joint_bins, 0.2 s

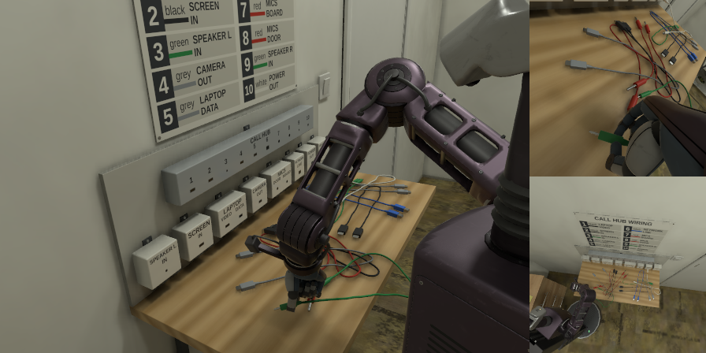R joints 121 2 -127 120 -88 62 -16, 376 32 912, -12 30 -95, 59 -74 -31, 1, tips 13 29 90, 16 47 91, 5 38 52, -9 36 47, -19 35 42. Torso joints 626. Base. Camera -93 356 1422, 79 -47 -40, -53 -85 -5

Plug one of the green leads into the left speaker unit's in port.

129 129 128 130 127 128 129 1 128 128 128 128 128 128 128 128 128 128 128 128 128 128 128 128 166 145 141
